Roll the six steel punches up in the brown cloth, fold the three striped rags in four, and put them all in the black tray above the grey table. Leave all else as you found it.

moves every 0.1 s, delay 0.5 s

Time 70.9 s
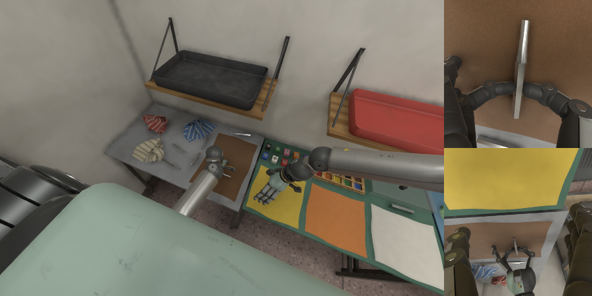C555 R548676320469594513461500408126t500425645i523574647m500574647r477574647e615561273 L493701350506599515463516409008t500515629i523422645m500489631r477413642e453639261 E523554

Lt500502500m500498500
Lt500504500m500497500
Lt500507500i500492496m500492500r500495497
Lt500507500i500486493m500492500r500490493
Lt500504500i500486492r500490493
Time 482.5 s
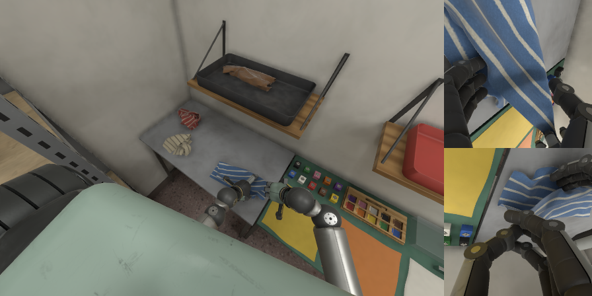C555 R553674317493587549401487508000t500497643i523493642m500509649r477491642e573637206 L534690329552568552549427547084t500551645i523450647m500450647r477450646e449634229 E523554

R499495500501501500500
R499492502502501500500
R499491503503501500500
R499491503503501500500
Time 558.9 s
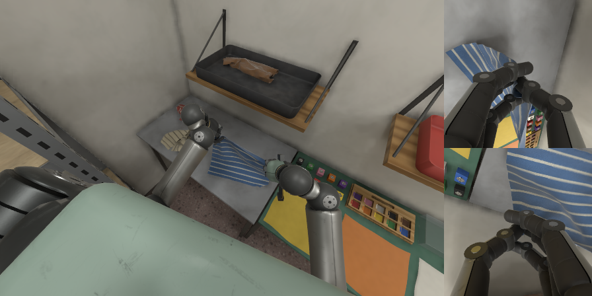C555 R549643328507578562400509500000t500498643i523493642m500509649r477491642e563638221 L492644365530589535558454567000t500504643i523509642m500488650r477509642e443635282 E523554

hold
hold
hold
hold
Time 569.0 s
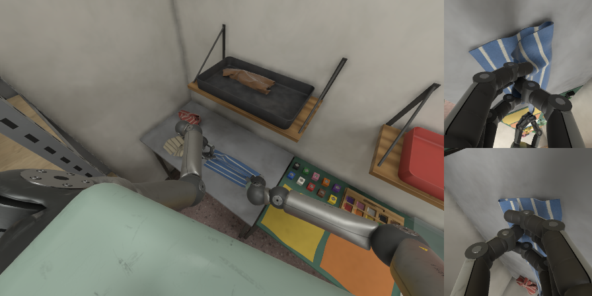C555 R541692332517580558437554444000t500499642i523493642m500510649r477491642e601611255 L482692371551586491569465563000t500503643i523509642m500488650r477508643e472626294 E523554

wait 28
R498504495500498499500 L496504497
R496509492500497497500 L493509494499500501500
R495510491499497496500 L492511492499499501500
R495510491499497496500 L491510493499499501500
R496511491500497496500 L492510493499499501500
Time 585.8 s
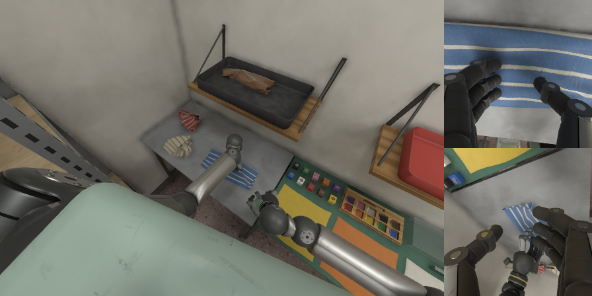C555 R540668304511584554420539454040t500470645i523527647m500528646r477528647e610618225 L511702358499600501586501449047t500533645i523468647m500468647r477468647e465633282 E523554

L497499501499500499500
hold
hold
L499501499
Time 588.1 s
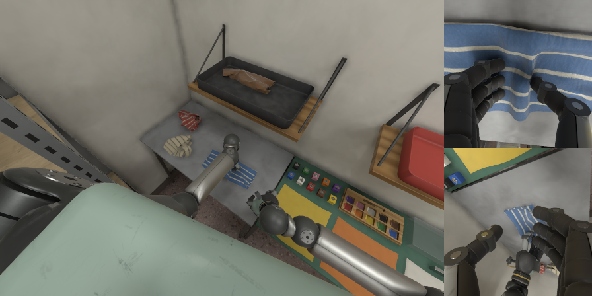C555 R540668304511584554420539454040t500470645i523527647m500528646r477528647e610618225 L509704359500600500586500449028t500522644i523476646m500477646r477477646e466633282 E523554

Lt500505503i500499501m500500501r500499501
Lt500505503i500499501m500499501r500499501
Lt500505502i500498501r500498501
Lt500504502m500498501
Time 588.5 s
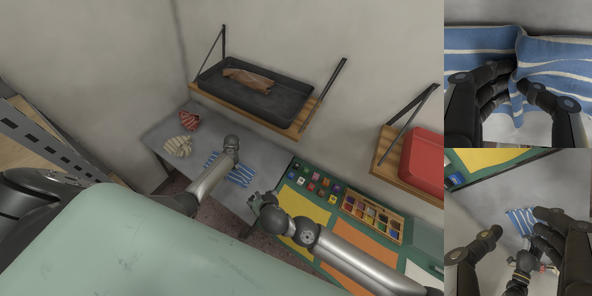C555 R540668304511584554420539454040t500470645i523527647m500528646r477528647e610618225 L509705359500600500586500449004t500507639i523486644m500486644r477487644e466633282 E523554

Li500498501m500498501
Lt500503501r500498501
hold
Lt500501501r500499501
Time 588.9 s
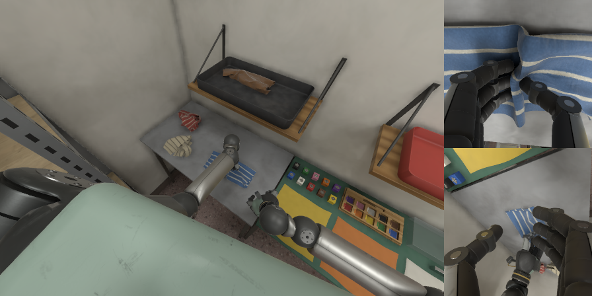C555 R540668304511584554420539454040t500470645i523527647m500528646r477528647e610618225 L509704359500600500586500449009t500512642i523486645m500486645r477486645e466633282 E523554

L499501499501500501500t500497499i500501500m500501500r500501500
L499501499501500502500t500494498i500502500m500502500r500503499
L499500499501500502500t500493498i500503500m500503500
L499500499501500502500r500503499
Li500503500m500503500
Lt500497499r500503500
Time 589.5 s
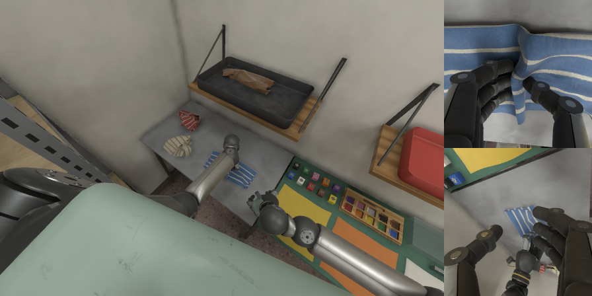C555 R540668304511584554420539455040t500470645i523527647m500528646r477528647e610618226 L509704359500600500586500449013t500515644i523485645m500485645r477485646e466633282 E523554

Lt500497499m500503499
Li500502499
Lt500497499i500502499r500502500
L499500500m500503500
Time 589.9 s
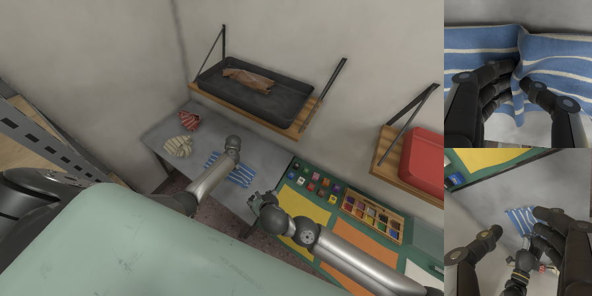C555 R540668304511584554420539454040t500470645i523527647m500528646r477528647e610618225 L509704359497600502586503449005t500510642i523487645m500487645r477488645e465633283 E523554

Lt500497499
hold
Li500501500
Lt500496499r500502499
Li500501500
Li500501500m500503499
L499499499r500502500
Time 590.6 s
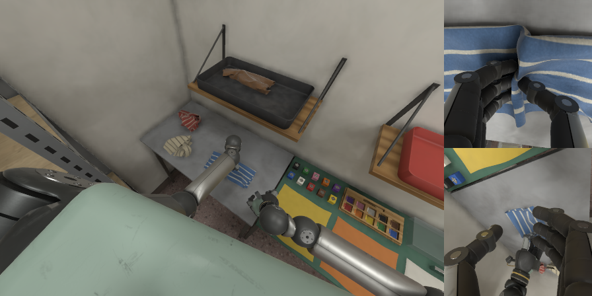C555 R540668304511584554420539454040t500470645i523527647m500528646r477528647e610618226 L509704359497600501586503449002t500509642i523490645m500489646r477490645e465633283 E523554

L499497499i500501500
L499496500i500501500m500504499
L500495500t500496499
L500493499i500501500
L499491499i500501500r500501500
L499489499m500505499r500502500
L499488499500500499500i500501500
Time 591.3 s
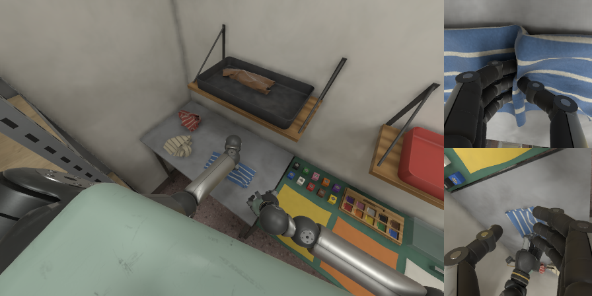C555 R540668304511584554420539454040t500470645i523527647m500528646r477528647e610618225 L509704359497600501586503449001t500508642i523491645m500489646r477492645e465633283 E523554

L499487500t500496498i500501500
L499487500t500495498i500502500
L500487500499500499500
L500488499m500505498r500501499
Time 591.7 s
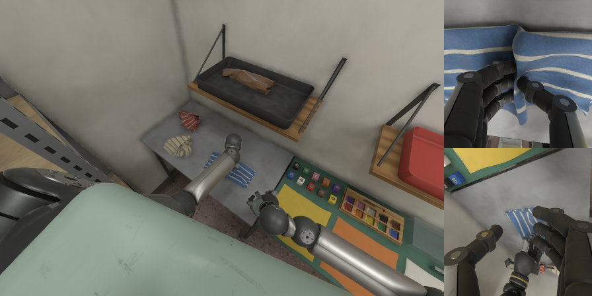C555 R540668304511584554420539454040t500470645i523527647m500528646r477528647e610618225 L509701359497600502586503449001t500507643i523492645m500489646r477492645e464633283 E523554

L500492499m500506498
hold
Lr500501500
hold
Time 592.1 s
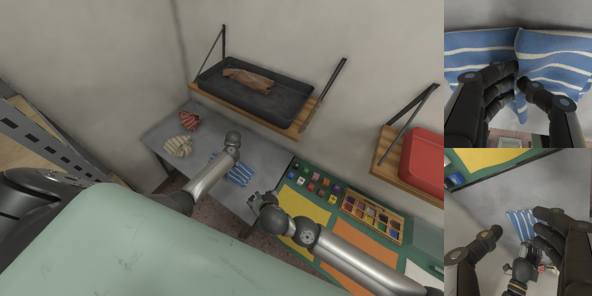C555 R540668304511584554420539454040t500470645i523527647m500528646r477528647e610618225 L509696359498600501586502449001t500507643i523493645m500489646r477494645e462633284 E523554

hold
hold
L499499500
hold
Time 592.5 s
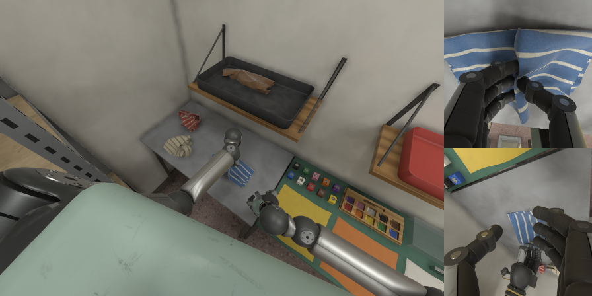C555 R540668304511584554420539454040t500470645i523527647m500528646r477528647e610618225 L509693359499600501586501449000t500507643i523494645m500489646r477494645e462633284 E523554

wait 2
L497488497501500499500
L494477493502501498500
L493473491503502498500
L493474491503502498500
L493474492503503497500
L494473492504505497500
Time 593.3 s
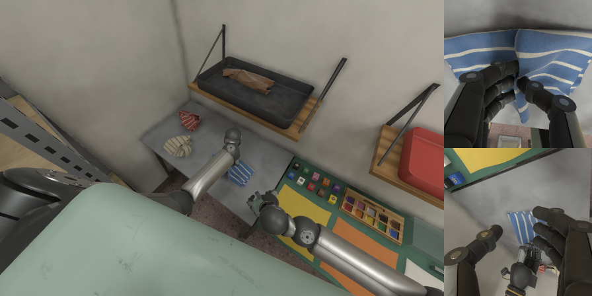C555 R540668304511584554420539454040t500470645i523527647m500528646r477528647e610618225 L509692359499600501586501449000t500507643i523494645m500489646r477494645e461633284 E523554

L495470491506508498500
L495469489507511498500
L495469489508513497500
L495472490508512497500
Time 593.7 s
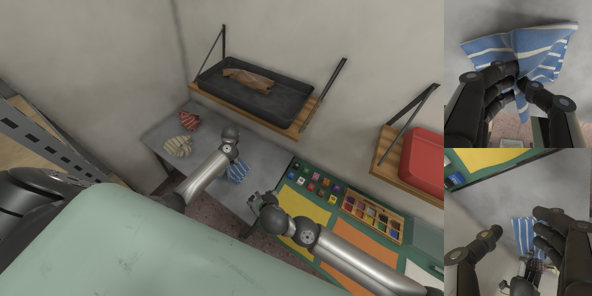C555 R540668304511584554420540454040t500470645i523527647m500528646r477528647e610618226 L506681355503600505585501447001t500507643i523494645m500489646r477494645e453635281 E523554

L497482494505507498500
L499494498
L500499500
hold
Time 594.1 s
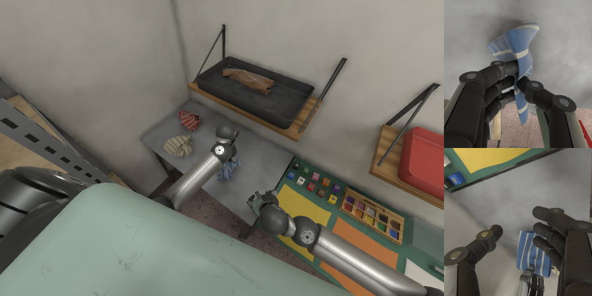C555 R540668304511584554420539454040t500470645i523527647m500528646r477528647e610618225 L504668351508599514577503436000t500507643i523494645m500489646r477494645e445636277 E523554

hold
hold
hold
hold
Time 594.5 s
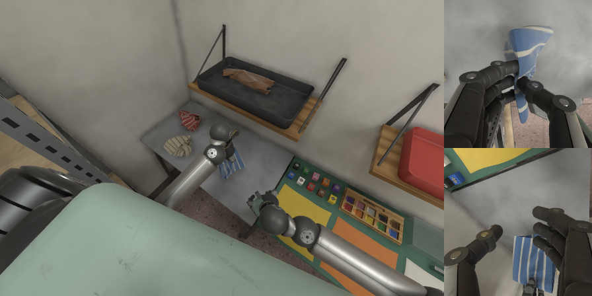C555 R540668304511584554420540455040t500470645i523527647m500528646r477528647e610618226 L504662350512597520571506429000t500507643i523494645m500489646r477494645e443637276 E523554

hold
hold
hold
hold
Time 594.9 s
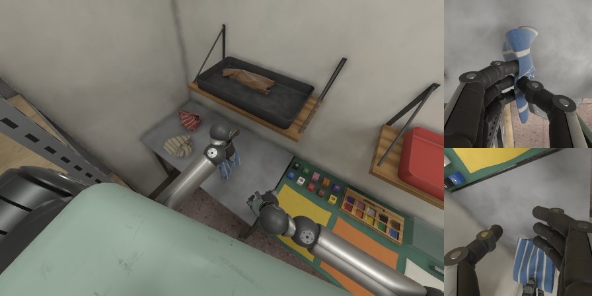C555 R540668304511584554420539454040t500470645i523527647m500528646r477528647e610618225 L504662350512597519571506429000t500507643i523494645m500489646r477494645e443637276 E523554

hold
hold
hold
hold
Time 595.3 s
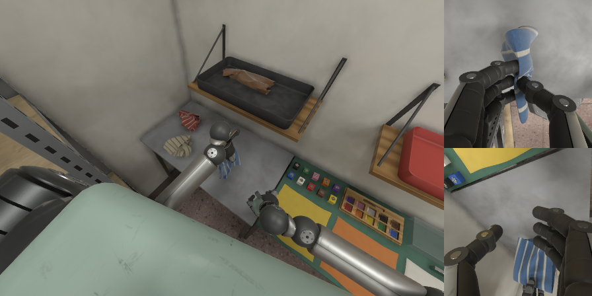C555 R540668304511584554420539454040t500470645i523527647m500528646r477528647e610618225 L504662350512597519571506429000t500507643i523494645m500489646r477494645e443637276 E523554

hold
hold
hold
hold
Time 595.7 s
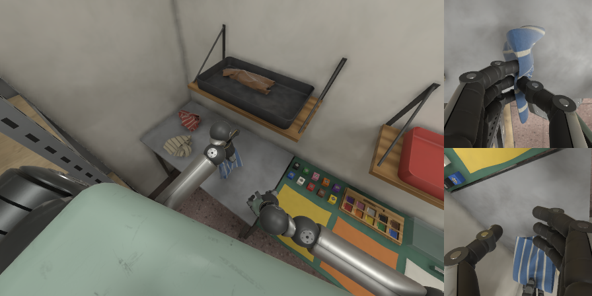C555 R540668304511584554420539454040t500470645i523527647m500528646r477528647e610618225 L504662350512597519571506429000t500507643i523494645m500489646r477494645e443637276 E523554

hold
hold
hold
hold
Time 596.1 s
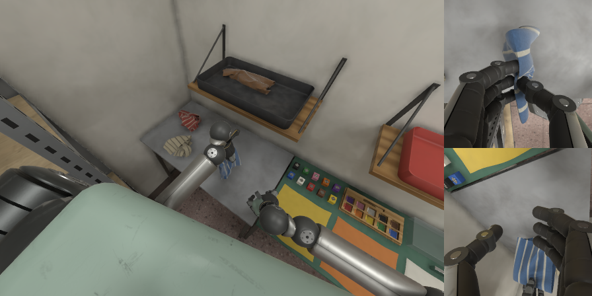C555 R540668304511584554420539454040t500470645i523527647m500528646r477528647e610618225 L504662350512597519571506429000t500507643i523494645m500489646r477494645e443637276 E523554

hold
hold
hold
hold
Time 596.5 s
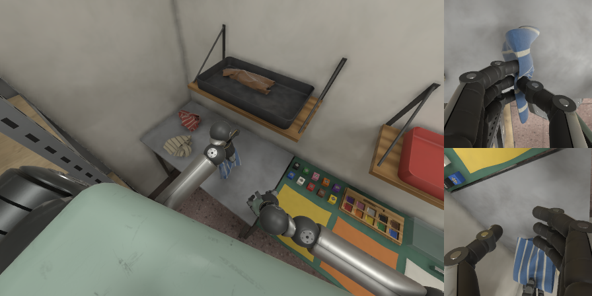C555 R540668304511584554420539454040t500470645i523527647m500528646r477528647e610618225 L504662350512597519571506429000t500507643i523494645m500489646r477494645e443637276 E523554

hold
hold
hold
hold
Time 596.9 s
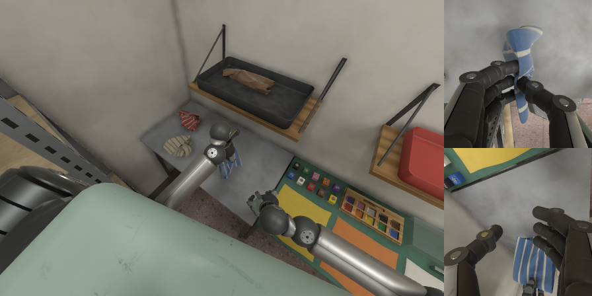C555 R540668304511584554420539454040t500470645i523527647m500528646r477528647e610618225 L504662350512597519571506429000t500507643i523494645m500489646r477494645e443637276 E523554

hold
hold
L502490499503506500500
L504480498507512500500
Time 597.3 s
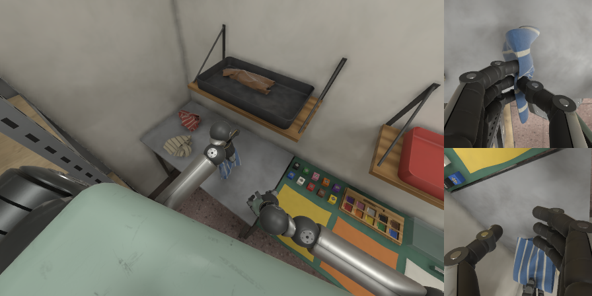C555 R540668304511584554420539454040t500470645i523527647m500528646r477528647e610618225 L504662350512597519571506429000t500507643i523494645m500489646r477494645e443637276 E523554

L504476498508514499500
L504477498508514499500
L505478499508514499500
L505478499508514499500t500495498e505502494
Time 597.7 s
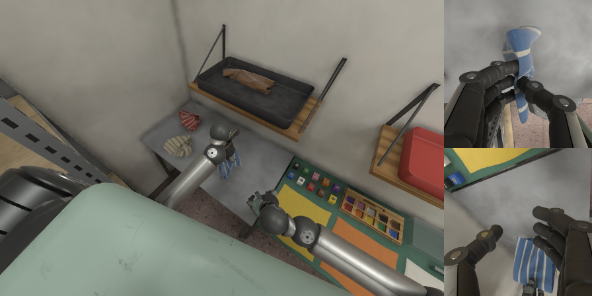C555 R540668304511584554420539454040t500470645i523527647m500528646r477528647e610618225 L504660350512597521568507427000t500507643i523494645m500489646r477494645e443637276 E523554

L505476499508514500500e507501495
L505475499508513500500e506500498
L506472500509513499500r500501500e506500502
L508468502510513499500e508500505
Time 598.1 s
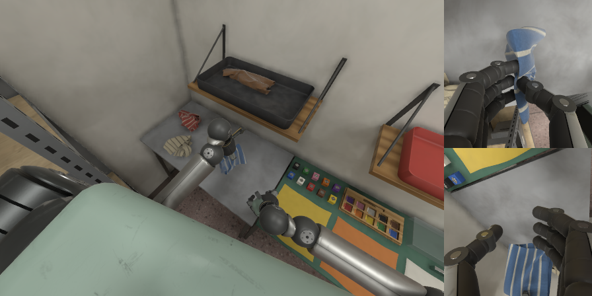C555 R540668304511584554420540454040t500470645i523527647m500528646r477528647e610618226 L506650350519594529551516416000t500507643i523494645m500489646r477494645e442637275 E523554

L508466502510512500500
L508466502510512500500t500495498
L508467502510512499500i500501500
L508466502510512499500
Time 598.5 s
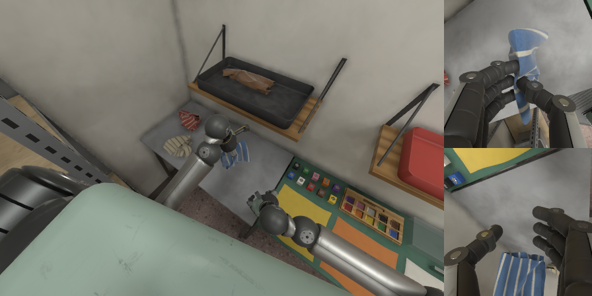C555 R540668304511584554420539455040t500470645i523527647m500528646r477528647e610618226 L509639350526589537533527410000t500507643i523494645m500489647r477495645e444637274 E523554

L508462501511511499500
L509459499512510498500m500507498
L510456498512510498500t500494498
L510455498512509498500
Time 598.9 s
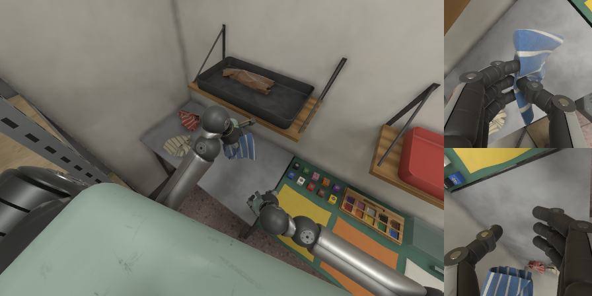C555 R540668304511584554420539454040t500470645i523527647m500528646r477528647e610618225 L513624351534583544516541410000t500507643i523494645m500489647r477495645e448636277 E523554

L510454498513509497500r500501500
L509455497513509498500i500501500
L509455498513508498500
L509454498514506498500t500494497m500508497
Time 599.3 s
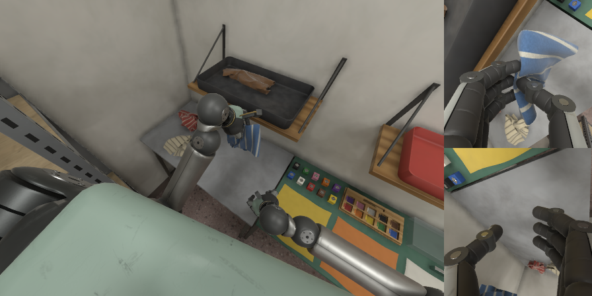C555 R540668304511584554420539454040t500470645i523527647m500528646r477528647e610618225 L517606352543574552503556417000t500507643i523495645m500489647r477495645e455635282 E523554

L509454498514505499500r500501499
L510454499514505499500
L513456503513505499500
L516462508512505500500r500501500
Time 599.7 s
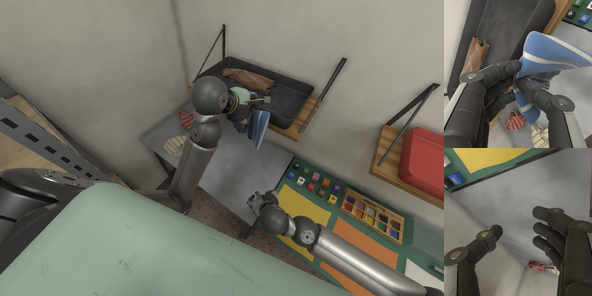C555 R540668304511584554420539455040t500470645i523527647m500528646r477528647e610618225 L522586351553561559495572430000t500506643i523495645m500488647r477495645e464631289 E523554

L523475517508504503500
L530487527504502506500
L533494532501501507500
L533497533501502506500
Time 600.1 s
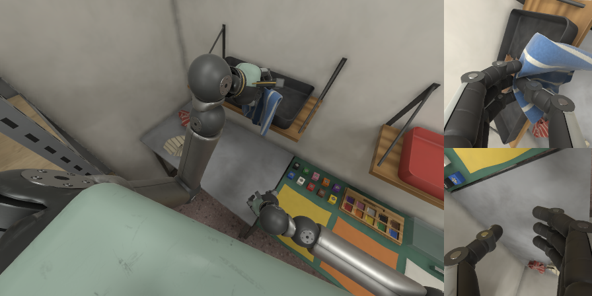C555 R540668304511584554420540454040t500470645i523527647m500528646r477528647e610618225 L527566352558548566491584447000t500506643i523496645m500488647r477496644e470624299 E523554

L532497532501502506500
L530497530502501506500
L518498518501501504500
hold
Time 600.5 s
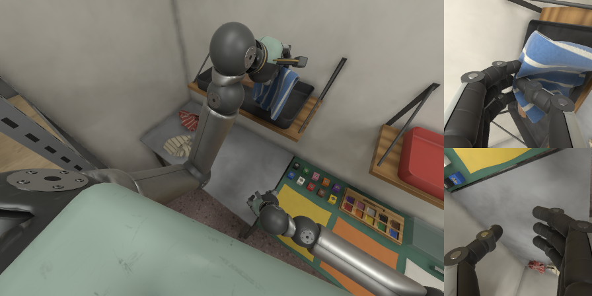C555 R540668304511584554420539455040t500470645i523527647m500528646r477528647e609618225 L540559363557547567482587454000t500506643i523496645m500488647r477496645e478615307 E523554

hold
hold
hold
hold
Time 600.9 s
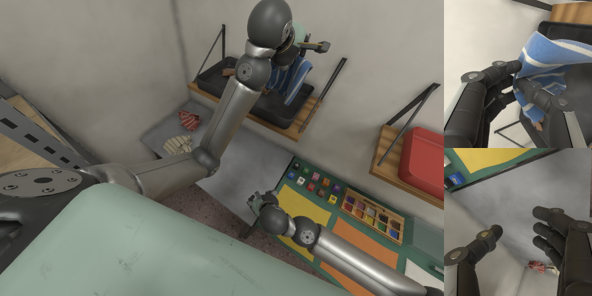C555 R540668303511584554420539454040t500470645i523527647m500528646r477528647e609618225 L552558375554551567473586456000t500506643i523496645m500488647r477497645e484607311 E523554

hold
hold
hold
hold
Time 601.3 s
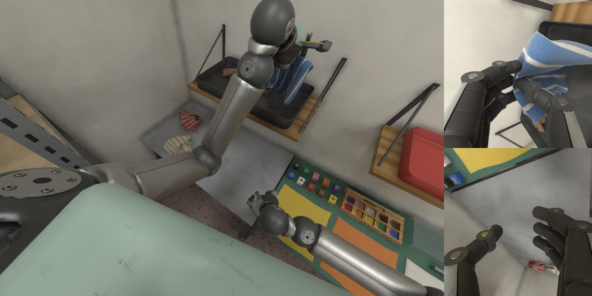C555 R540668303511584554420540455040t500470645i523527647m500528646r477528647e610618225 L552558375554551567473586456000t500506643i523496645m500488647r477497645e485607311 E523554

hold
hold
hold
hold
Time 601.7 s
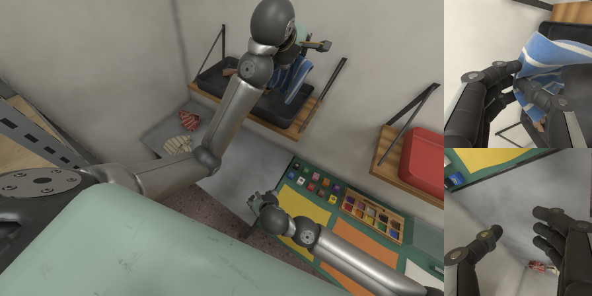C555 R540668303511584554420539454040t500470645i523527647m500528646r477528647e609618225 L552558375554551567473586456000t500506643i523496645m500488647r477497645e485607311 E523554

hold
hold
hold
hold
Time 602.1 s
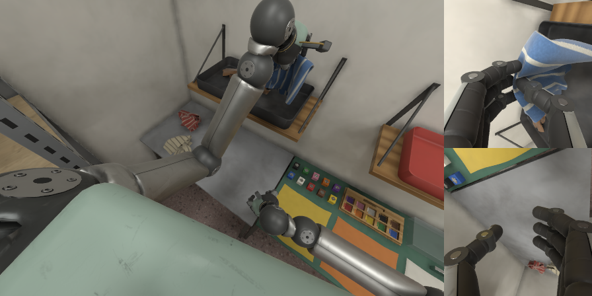C555 R540668303511584554420539454040t500470645i523527647m500528646r477528647e609618225 L552558375554551567473586456000t500506643i523496645m500488647r477497645e485607311 E523554

hold
hold
hold
hold
